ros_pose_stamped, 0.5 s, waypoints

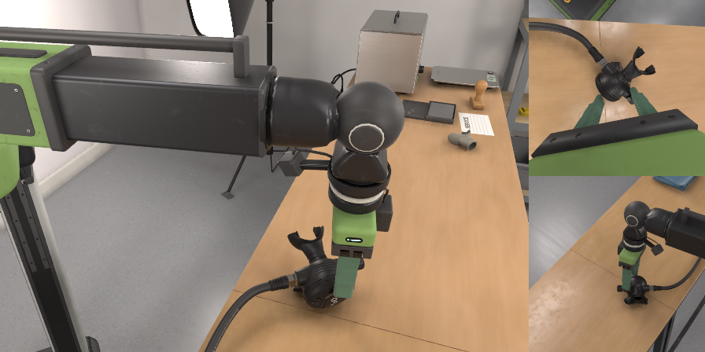R 435 608 75, -17 10 -98, -82 54 19, 59. Camera 825 302 525, -77 36 -52, 43 90 0
pose: {position: {x: 0.4348, y: 0.6078, z: 0.0751}, orientation: {x: 0.472, y: -0.876, z: -0.083, w: 0.050}}
gripper: {position: 0.0588}

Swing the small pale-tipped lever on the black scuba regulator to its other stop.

pose: {position: {x: 0.4398, y: 0.6064, z: 0.0749}, orientation: {x: 0.445, y: -0.890, z: -0.089, w: 0.056}}
gripper: {position: 0.0540}
